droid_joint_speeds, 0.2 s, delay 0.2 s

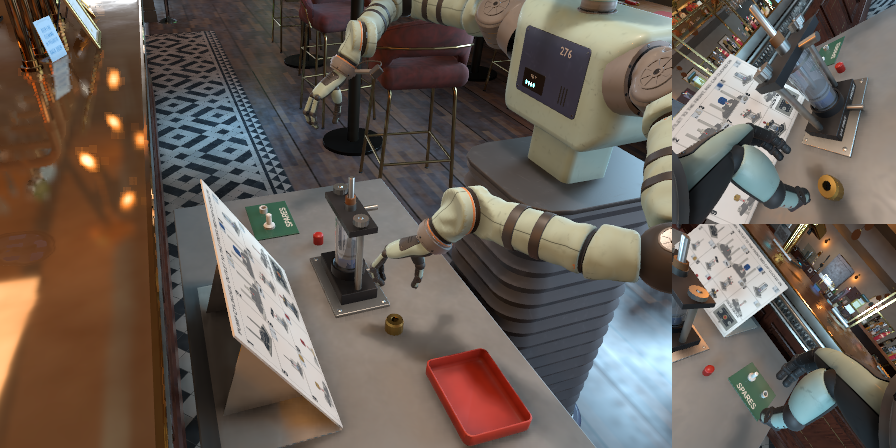R joints 52 83 -56 124 75 -67 72, 449 -278 263, 0 0 -100, 99 17 0, 38, tips 13 14 105, 20 65 105, 6 65 106. L joints 40 56 -59 114 54 -63 59, 440 159 126, 0 0 -100, -87 48 0, 47, tips 13 -10 105, 20 -69 106, 5 -70 105. Torso joints 352. Base. Camera 783 818 750, -26 -78 -56, -95 31 1

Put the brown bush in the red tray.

[0.00, 0.00, 0.00, 0.00, 0.00, 0.00, 0.00, 0.52, 0.000, 0.000, 0.000, 0.000, 0.000, 0.000, 0.000, 0.000, 0.000, 0.51, -0.11, 0.07, 0.17, 0.49, -0.68, 0.56, 0.42, 0.000, 0.000, 0.000, 0.000, 0.000, 0.000, 0.000, 0.000, 0.000, 0.000, 0.000, 0.000, 0.00]
